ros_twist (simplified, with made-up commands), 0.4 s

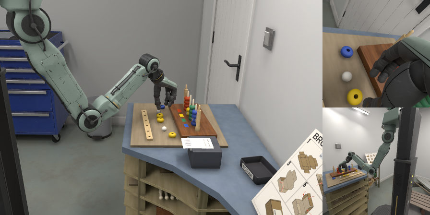R 565 311 905, 0 0 -100, 76 65 0, 42, tips 19 25 148, 31 86 150, 8 86 150, -13 49 74. Base. Camera 391 -1043 1474, 11 91 -39, 99 -10 4

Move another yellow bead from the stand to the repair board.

twist: {linear: {x: 0.146, y: -0.023, z: 0.187}, angular: {x: 0.00, y: 0.00, z: 0.00}}
gripper: {position: 0.041}
thumb: {thumb_x: 0.000, thumb_y: 0.000, thumb_z: 0.000}
index: {index_x: 0.000, index_y: 0.000, index_z: 0.000}
middle: {middle_x: 0.000, middle_y: 0.000, middle_z: 0.000}
ring: {ring_x: 0.000, ring_y: 0.001, ring_z: 0.005}
cmd_vel: {linear: {x: 0.000, y: 0.000}, angular: {z: 0.000}}
